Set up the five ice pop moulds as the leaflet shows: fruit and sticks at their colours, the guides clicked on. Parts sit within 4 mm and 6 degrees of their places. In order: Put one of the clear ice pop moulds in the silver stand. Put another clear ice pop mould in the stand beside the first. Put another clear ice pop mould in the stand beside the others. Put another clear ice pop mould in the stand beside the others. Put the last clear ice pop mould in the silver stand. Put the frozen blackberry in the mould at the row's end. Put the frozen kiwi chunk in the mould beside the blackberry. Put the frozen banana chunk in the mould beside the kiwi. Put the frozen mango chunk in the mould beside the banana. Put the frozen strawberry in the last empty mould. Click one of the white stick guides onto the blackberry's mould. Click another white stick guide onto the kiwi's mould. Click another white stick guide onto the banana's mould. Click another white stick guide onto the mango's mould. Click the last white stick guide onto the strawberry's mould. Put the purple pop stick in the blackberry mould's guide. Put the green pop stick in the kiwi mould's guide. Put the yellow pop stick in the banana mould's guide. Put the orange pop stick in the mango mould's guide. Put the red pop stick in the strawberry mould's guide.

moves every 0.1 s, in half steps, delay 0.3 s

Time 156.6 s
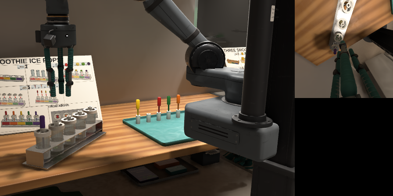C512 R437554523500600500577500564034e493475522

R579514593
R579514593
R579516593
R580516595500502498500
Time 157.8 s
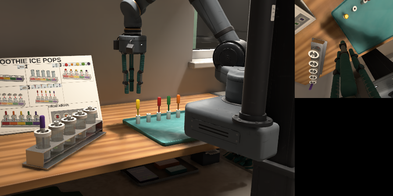C512 R489565585500600500578500563034e533467556

R580516597
R580516595
R572516586
R562514575
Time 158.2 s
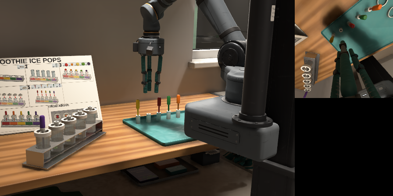C512 R506568606500600499578500563034e541469566

R547510555502502500500
R530506538
R513502518
hold
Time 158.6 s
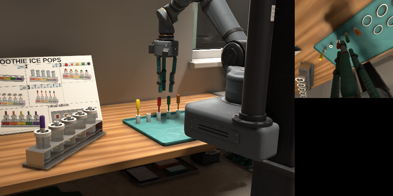C512 R521571624500600499578500563034e548474577

hold
hold
R503512495
R507526493
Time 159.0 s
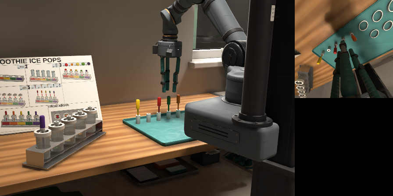C512 R524572627500600500578500562034e550476580

R505540495
R502548498
R500544498
R500530498500500502473
